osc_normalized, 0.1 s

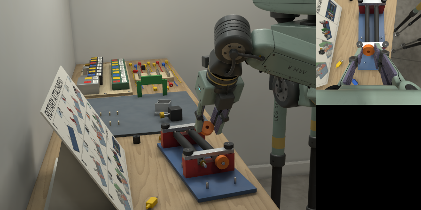R 639 31 156, -24 -49 -84, -90 44 0, 30. Base. Camera 1323 672 483, -62 -73 -29, -76 65 -5

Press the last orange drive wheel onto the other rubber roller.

[0.055, 0.094, 0.011, -0.030, 0.017, -0.001, 0.66, 0.000, 0.000, 0.000]
